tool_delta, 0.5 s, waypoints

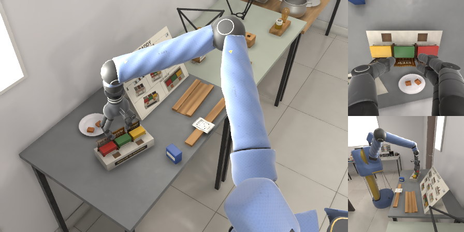R -234 1207 1079, -2 100 0, -83 -1 -55, 56, tips 0 -39 177, 15 39 178, -15 39 178. Base. Camera 1333, 0 72 69, 100 0 0

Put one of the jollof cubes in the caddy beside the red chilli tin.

R394540509502500566483t500510499i500493499m500491500 B500500500
